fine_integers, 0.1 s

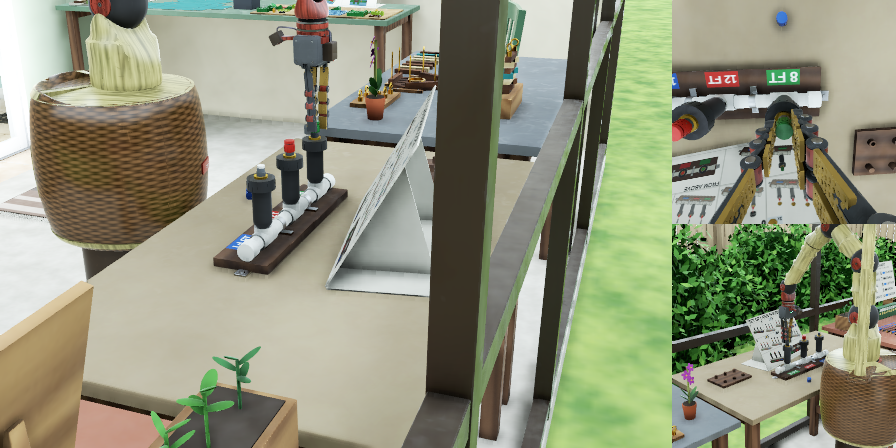R 478 -159 192, 0 0 -100, 26 97 0, 18. Base. Camera 667 -1770 633, -8 92 -38, 100 9 -1
47843,-15850,19181,4133,31095,-10,1830,0,0,0

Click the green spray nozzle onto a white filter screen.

47720,-15856,18234,4135,31124,3,1032,3,3,0
